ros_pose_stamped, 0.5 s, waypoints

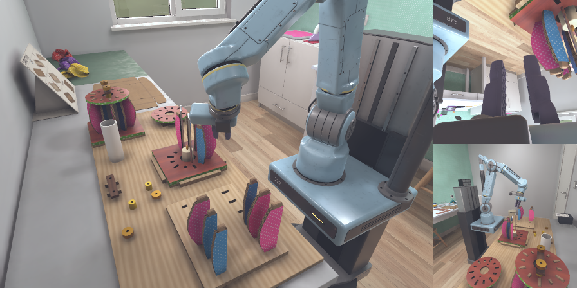R 403 -22 218, -22 -33 -92, 83 -56 0, 18. Base. Camera 677 475 540, -38 -76 -53, -89 45 0
pose: {position: {x: 0.4033, y: -0.0225, z: 0.2179}, orientation: {x: 0.866, y: 0.458, z: -0.176, w: 0.095}}
gripper: {position: 0.0179}
base: {forward: 0.0000, left: 0.0000, turn_left: 0.000}

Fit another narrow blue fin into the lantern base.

pose: {position: {x: 0.4065, y: 0.0820, z: 0.2086}, orientation: {x: 0.975, y: 0.099, z: -0.196, w: 0.021}}
